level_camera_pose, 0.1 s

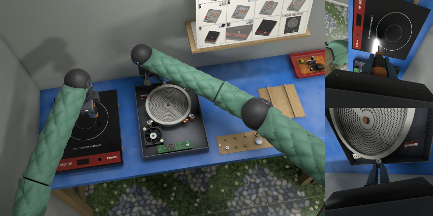R -70 1318 831, 31 95 5, -94 31 -14, 8. L -322 1169 603, 0 100 0, -14 0 99, 29. Base. Camera 1415, -4 89 46, 100 5 0
R483829458531595505406531486008 L419792401500600500486500599029 B500500500

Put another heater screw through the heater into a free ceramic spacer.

R483830458527596504405527486006 L419792401500600500486500599000
